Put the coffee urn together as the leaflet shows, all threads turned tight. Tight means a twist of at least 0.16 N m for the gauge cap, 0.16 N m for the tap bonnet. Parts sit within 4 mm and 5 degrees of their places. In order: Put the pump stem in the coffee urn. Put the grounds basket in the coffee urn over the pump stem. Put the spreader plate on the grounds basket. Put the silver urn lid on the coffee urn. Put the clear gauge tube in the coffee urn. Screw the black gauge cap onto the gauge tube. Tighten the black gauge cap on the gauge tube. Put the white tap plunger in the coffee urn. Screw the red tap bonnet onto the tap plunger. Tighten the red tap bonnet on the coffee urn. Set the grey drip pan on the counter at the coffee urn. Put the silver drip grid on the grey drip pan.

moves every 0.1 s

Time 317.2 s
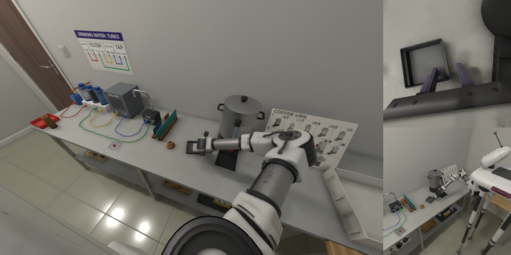C542 R515671383503587550600499495045e571567309

R500500500500500500460
hold
hold
R500500500500500500465
hold
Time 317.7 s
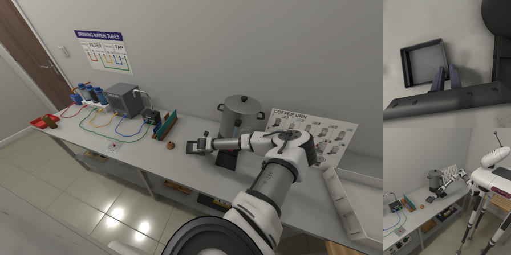C542 R515671384503587550600499495009e571567309

hold
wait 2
R500492500
R500477500
R500460500
R499447500
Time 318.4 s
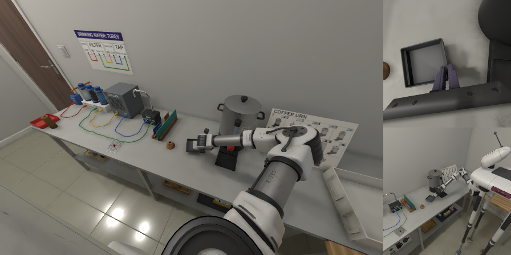C542 R515663383503587550600499495008e571561308

R503453490500502501500
R511472473500505501500
R520493456500508500500
R522504448500509500500
R523508445500510500500
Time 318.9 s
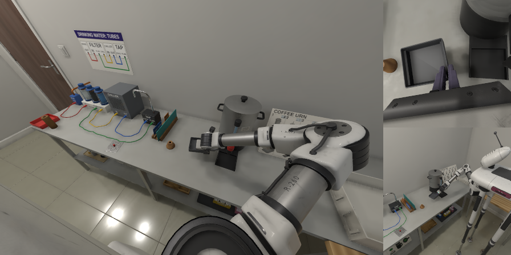C542 R521651369507586550599500486008e578549296

R524510445499511500500
R528513447499511500500
R534516452500510500500
R540518464500509500500e520514457
R544518479500508500500e520522455
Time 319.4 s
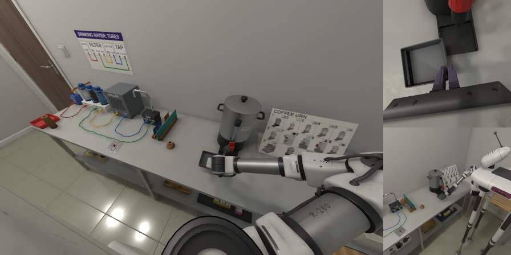C542 R537657344516587548595500469008e589553276

R545516498500506500500e513518467
R543512515e506506483
R538508524e500498498
R532506525e498497505
R527505522500500500500e498499506
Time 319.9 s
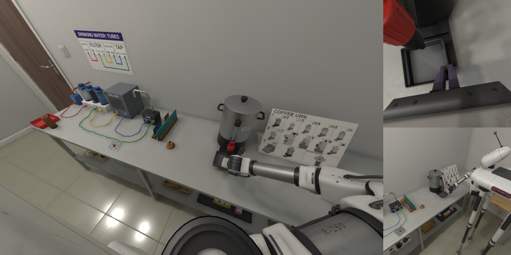C542 R557663350518587546593500464008e592557268

R523503519
R517502513
hold
R502500501
hold
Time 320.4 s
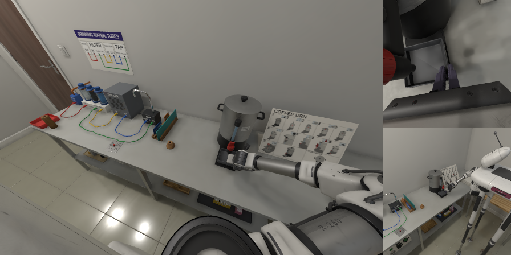C542 R564664356518587546593500464008e592557270

hold
hold
R498502499501500502500
R496503498502500505500
R495504497503500507500
R496504498503500506500
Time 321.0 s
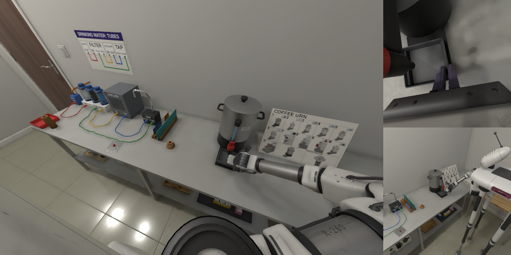C542 R562666355512586549593507464008e593558267

R498505499502500504500
R500506499
R502506499500500501500
R503504498
R504502498
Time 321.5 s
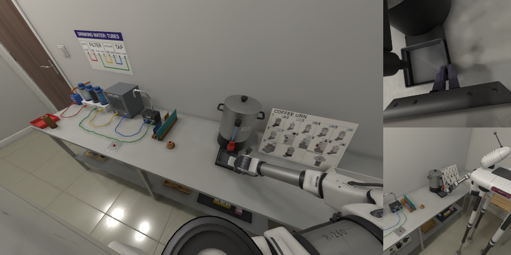C542 R563668355510586550593510464008e594561265

R503501499500500499500
R502501500499500497500
R502502501498500494500
R501502502497500493500
R501502503497500494500
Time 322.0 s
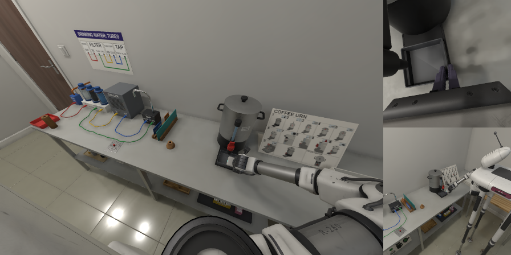C542 R563669355516587547593503464008e593561268

R500501503498500496500
hold
hold
hold
R500500500500500500522
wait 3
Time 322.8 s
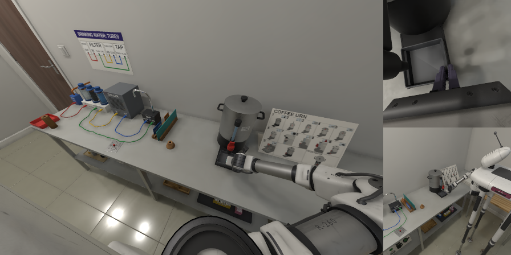C542 R563669356518587546593500464010e592561271

hold
hold
hold
hold
R499497499
R497487494
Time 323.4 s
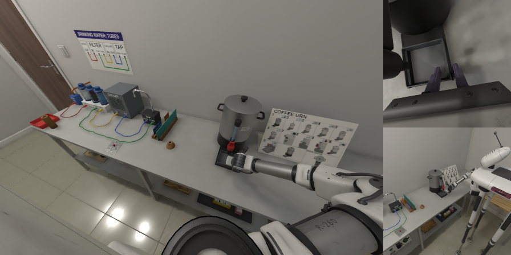C542 R563668355518587546593500464030e592561271

R495478489
R494472485e502483479
R493469482e502487474
R492466477e502486467
R491466476e501489466
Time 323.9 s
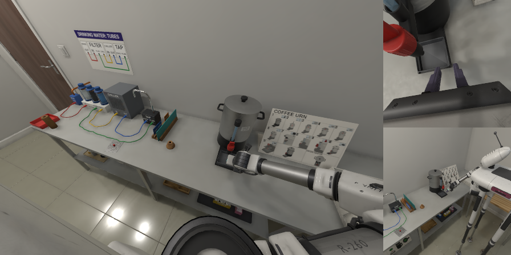C542 R559653346518587546593500464030e593553260

R492471479e500488471
R494480486
R497491493
hold
R500500500
hold
R499500501500500500515
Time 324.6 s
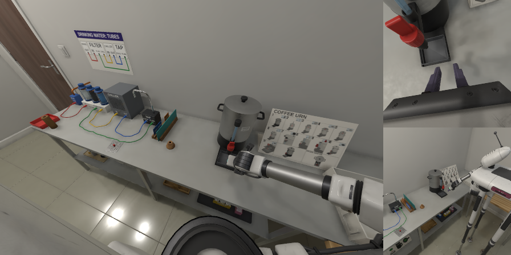C542 R557646341518587546593500464030e593549252

R488500504501498500500
R474501507501496500500
R458503511502494499500
R448504513502492499500
R442504514503491499500
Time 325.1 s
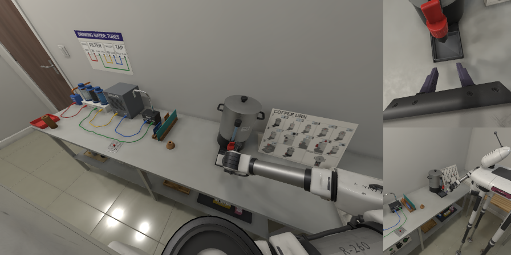C542 R543647345515586549596500471045e593554263

R442503515503491500500
R441503515503491500500
R441503515503491499500
R441503515503491499500
R442503515503491500500
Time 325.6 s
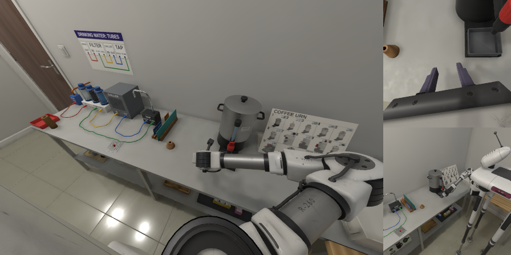C542 R513648352508583556599500487045e585564289

R442503514502491500500
R442503514502491500500
R441503514503491500500e467518544
R441503515503491501500e464520540
R441503514503491501500
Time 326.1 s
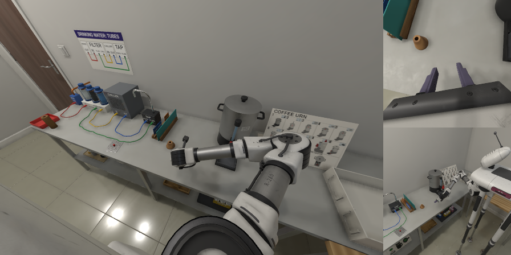C542 R487650358500581559600500501045e569572312

R441502514503491501500
R441502514503491501500
R442502514503491501500
R442503514503491501500
R441503514503491501500
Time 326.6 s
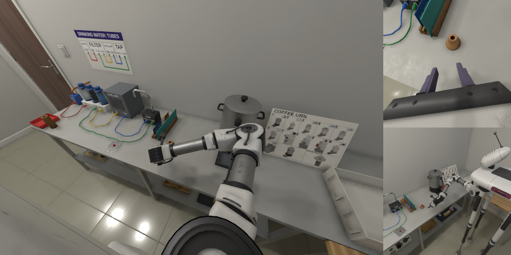C542 R454651366488577562598501518045e547577327

R441502514503491501500e456510519
R441502513502491501500e457510516
R442502514502491501500e456510513
R442502514503491501500
R442502514503491502500
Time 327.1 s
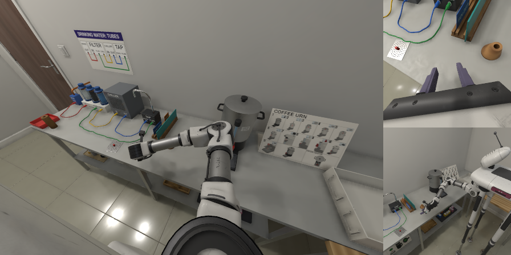C542 R425653372478574563595501532045e524582335

R442503513503491502500
R442502513503491501500
R442502513503491501500
R441502513503490501500
R442502514503490501500
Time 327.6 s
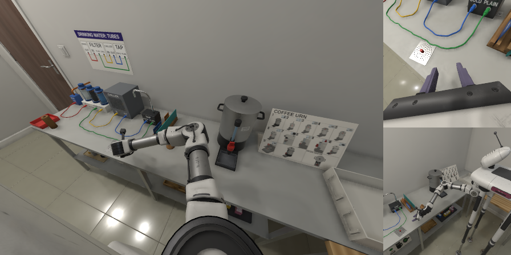C542 R395655379467571562588501547045e500585336

R443501514503491501500
R444501513502492502500
R452501511502492502500
R463501509502494501500
R479500506
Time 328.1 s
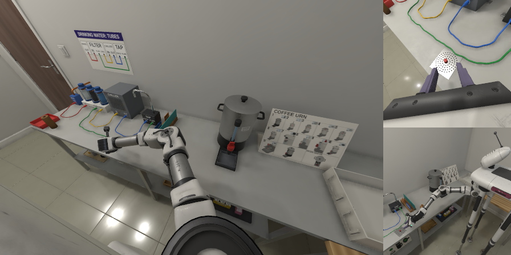C542 R369656384457568559581500559045e478587332

R491500503501498501500
hold
R501500501500500500500
hold
hold
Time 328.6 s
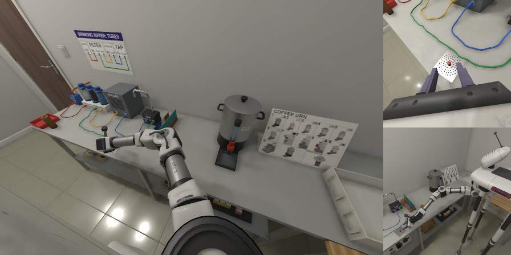C542 R367656385456568559580500560045e476588331

R495510509
R489521518
R486529521
R488528519
R493527512
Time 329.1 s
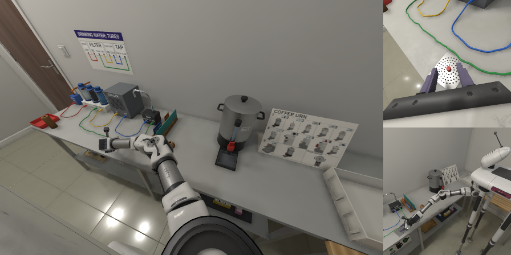C542 R362666392456568559580500560045e466594325

R497524506
R500516502
R500506500
hold
hold
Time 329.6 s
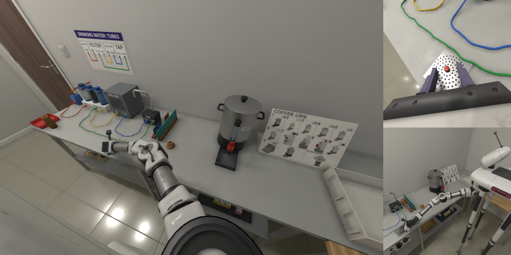C542 R361672394456568559580500560045e462599322

hold
R498501501500500500480
R497501502500500500460
R498501501500500500460
R499500501500500500460
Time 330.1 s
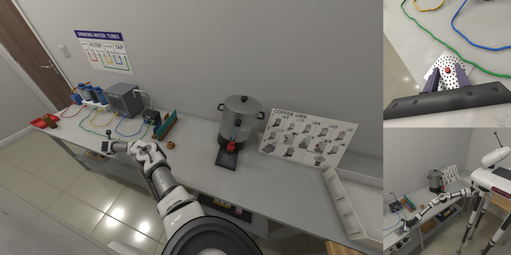C542 R361672394456568559580500560037e461599321

R500500500500500500463
hold
hold
R500498500
R500486500
R501471500
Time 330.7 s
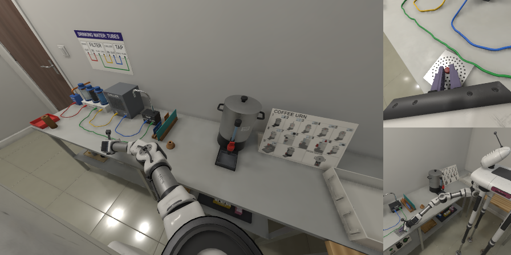C542 R361671394456568559580500560013e462598322

R505456500500502500500
R512451498500504500500e525473518
R528459494500508500500
R544473490500513500500
R555488487500516500500
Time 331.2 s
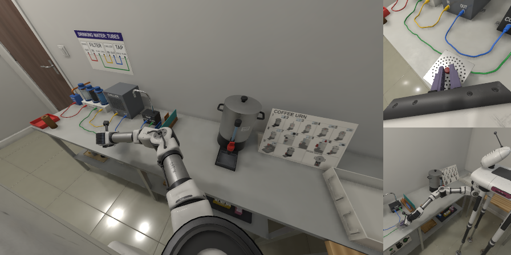C542 R368652393461567563585500553013e476586331

R558497486500518500500
R559501486499518500500
R559501486499518500500
R560501486500518500500
R560502486500519500500e533501503
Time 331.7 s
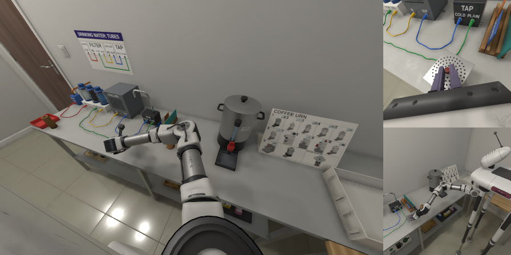C542 R400650385483567572597500523013e496583336

R560502485500519500500e534504501
R560502485499518500500
R561502485499518499500
R561502485500519499500
R560501484500519500500
